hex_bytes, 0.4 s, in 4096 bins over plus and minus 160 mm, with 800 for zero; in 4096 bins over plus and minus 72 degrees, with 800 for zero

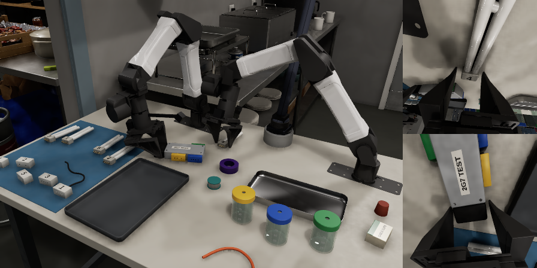R -119 549 943, 18 98 -2, -12 0 -99, 75. L 83 553 1000, -22 93 -30, 82 1 -58, 52. Camera 565, 1 46 89, 100 -1 0

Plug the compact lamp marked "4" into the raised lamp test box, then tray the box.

8008008008008008000147F87E87E98097FF7FD4E8
